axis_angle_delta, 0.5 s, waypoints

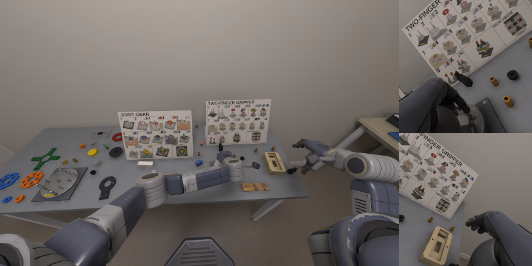R 407 -444 250, 17 -3 -98, 97 -18 18, 96, tips 15 -12 123, 21 106 124, 4 106 125, -13 107 122, -28 104 102. L 496 -173 78, 14 -3 -99, -99 0 -14, 9, tips 15 -29 125, 15 -61 126, 6 -44 74, -10 -41 65, -21 -39 59. Base. Head -3 46. Camera 114 -7 727, 69 -3 -72, -5 -100 0

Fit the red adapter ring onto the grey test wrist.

right position: 0.0 0.0 0.0
left position: 0.1 1.0 8.2; rotation: -0.31 -0.46 -0.83 0.2; gripper: 0.5; thumb: 0.0 -0.3 0.0; index: 0.0 0.0 0.0; middle: 0.0 0.0 0.0; ring: 0.0 0.0 0.1; little: 0.0 0.0 0.0
base: 0.0 0.0 0.0
